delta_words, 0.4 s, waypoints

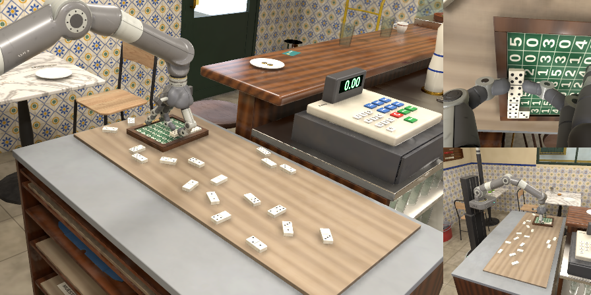R -109 685 1509, 0 100 4, -74 -3 67, 18, tips 0 -23 158, 30 115 166, 0 18 160, -30 109 169. Base. Camera 738, 3 44 90, 100 -7 0

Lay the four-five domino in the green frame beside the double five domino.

R right 4 down 12 away 2 tipaway 0 close 3t500502500i500503497m500498500r500502499 B500500500
